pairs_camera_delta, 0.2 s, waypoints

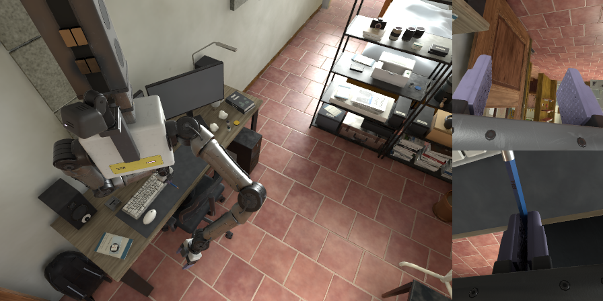R -364 192 1666, 7 62 78, 57 -67 48, 5. L -203 519 1269, -55 70 47, 45 71 -54, 70. Base. Camera 2317, -1 -60 -80

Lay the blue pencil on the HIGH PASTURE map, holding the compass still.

R: position x=+1 y=+0 z=+0 grip=-5 | L: position x=+1 y=+0 z=+0 | base forward=+33 left=-37 turn_left=-0.1
